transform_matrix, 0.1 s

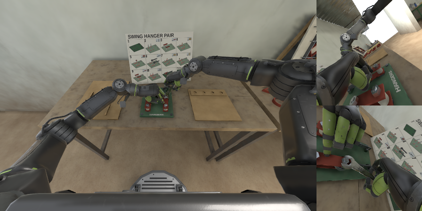R 595 -83 29, 9 -3 -100, 52 85 2, 5, tips 19 33 106, 19 61 107, 6 45 63, -10 43 56, -22 42 51. L 475 -21 43, 0 -62 -78, 1 78 -62, 0, tips 21 -44 80, 17 -50 125, 6 -44 74, -10 -40 66, -23 -39 60. Base. Head 0 50. Camera 98 1 463, 64 0 -77, 0 -100 0
right matrix: -0.847 0.524 0.091 0.595 0.524 0.851 -0.031 -0.083 -0.094 0.021 -0.995 0.029; gripper: 0.005; thumb: 0.019 0.033 0.106; index: 0.019 0.061 0.107; middle: 0.006 0.045 0.063; ring: -0.010 0.043 0.056; little: -0.022 0.042 0.051
left matrix: -1.000 0.011 0.002 0.475 0.008 0.783 -0.622 -0.021 -0.009 -0.622 -0.783 0.043; gripper: 0.000; thumb: 0.021 -0.044 0.080; index: 0.017 -0.050 0.125; middle: 0.006 -0.044 0.074; ring: -0.010 -0.040 0.066; little: -0.023 -0.039 0.060
base: 0.000 0.000 0.000
head: -0.001 0.871

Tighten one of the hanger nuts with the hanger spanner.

right matrix: -0.846 0.526 0.090 0.595 0.525 0.850 -0.031 -0.083 -0.093 0.021 -0.995 0.029; gripper: 0.000; thumb: 0.021 0.043 0.102; index: 0.020 0.051 0.102; middle: 0.006 0.044 0.063; ring: -0.010 0.042 0.056; little: -0.021 0.041 0.052
left matrix: -1.000 0.010 -0.002 0.474 0.009 0.793 -0.609 -0.022 -0.005 -0.609 -0.793 0.031; index: 0.019 -0.040 0.122; middle: 0.006 -0.043 0.074
